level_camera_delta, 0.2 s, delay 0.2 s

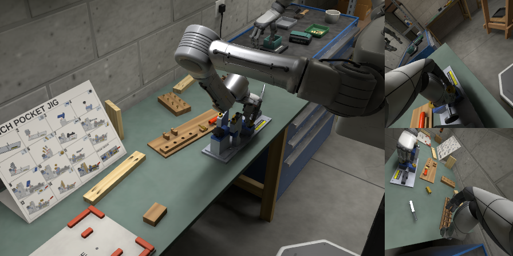R 314 749 1664, 0 100 0, -93 0 -37, 51, tips 13 17 134, 25 85 136, 7 85 135, -11 44 71. L 220 886 1254, -1 100 0, -63 0 -78, 9, tips 16 -32 134, 16 -67 135, 7 -47 74, -11 -44 65. Base. Camera 1806, 0 59 81, 100 0 0

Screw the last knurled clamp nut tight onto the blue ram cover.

R500500500500500500499t500499500i500500500m500500500r500500500 L499500501499606500491t502479493i503519493m500500495r500499496 B500500500
